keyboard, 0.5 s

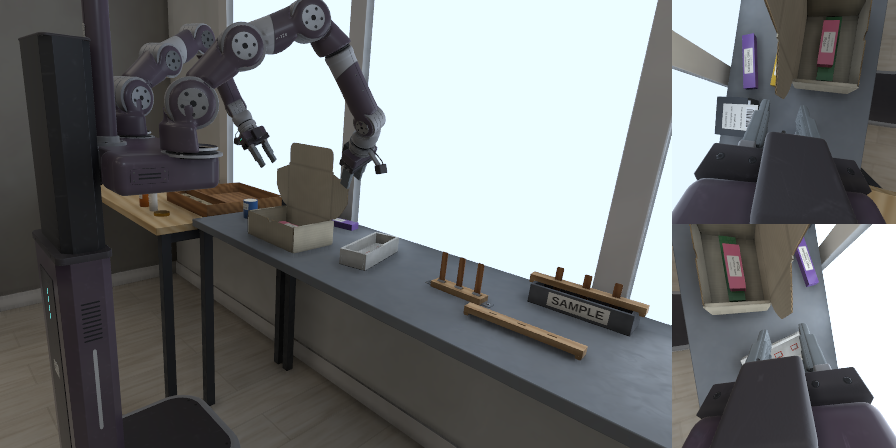R 58 210 1274, -13 76 63, 66 -41 63, 42. L -234 217 1595, 56 80 -22, -70 30 -65, 40. Base. Camera 445, 2 26 96, 100 -6 0

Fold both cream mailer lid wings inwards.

R> d15 f14 w27 k15 j15 L> d22 f13 w10 k11 j11
